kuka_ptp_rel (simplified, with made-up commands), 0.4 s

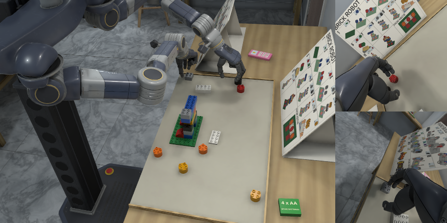R joints -29 75 -88 57 73 -47 5, 349 326 76, 0 -1 -100, 14 99 -1, 43, tips 15 18 124, 24 75 125, 6 76 125, -10 41 66, -22 39 59. L joints 63 84 -102 95 62 -46 36, 548 280 96, -1 0 -100, -99 13 0, 44, tips 14 -17 124, 24 -76 125, 6 -76 125, -10 -40 66, -21 -39 59. Torso joints 549. Base. Camera 667 -897 976, -24 71 -67, 97 24 -9

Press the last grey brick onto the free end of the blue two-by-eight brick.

R: PTP_REL {A1 -7.69, A2 -1.11, A3 3.83, A4 -14.20, A5 7.23, A6 1.27, A7 -14.48}
R: GRIP(42.9)
L: PTP_REL {A1 1.05, A2 -2.33, A3 -1.50, A4 -13.22, A5 11.63, A6 7.02, A7 -19.81}
L: GRIP(43.1)
SET_torso({t1 -2.6})
